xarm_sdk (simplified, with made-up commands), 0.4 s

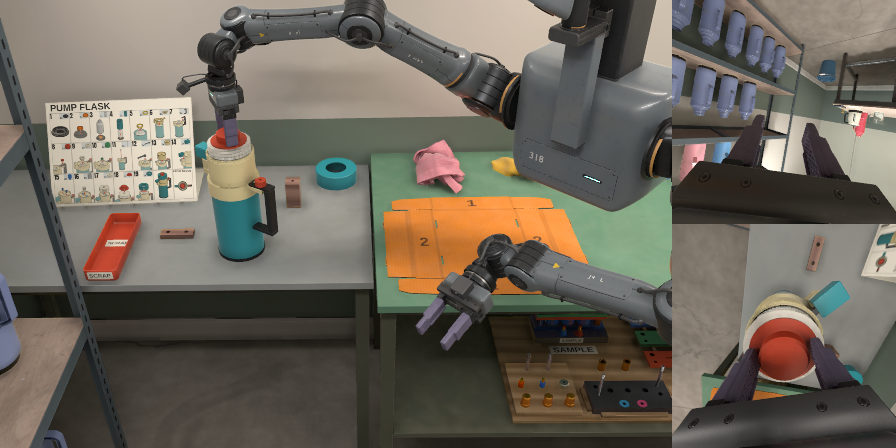R 482 -675 1079, 0 0 -100, -37 -93 0, 66. L 537 20 924, 92 0 -39, 0 100 0, 49. Base. Camera 1351 629 1876, -56 -60 -57, -72 69 -3
right.set_servo_cartesian([481.6, -674.7, 1079.5, 179.9, -0.1, -21.8])
right.set_gripper_position(595)
left.set_servo_cartesian([536.9, 20.0, 924.0, -179.8, 67.0, -179.9])
left.set_gripper_position(446)
base.move(0.0, 0.0, 0.0)

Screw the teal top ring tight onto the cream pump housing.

right.set_servo_cartesian([479.9, -675.3, 1096.3, 179.9, -0.1, -21.6])
left.set_servo_cartesian([536.9, 19.7, 924.2, -179.8, 67.0, -179.9])
base.move(0.0, -0.1, 0.0)
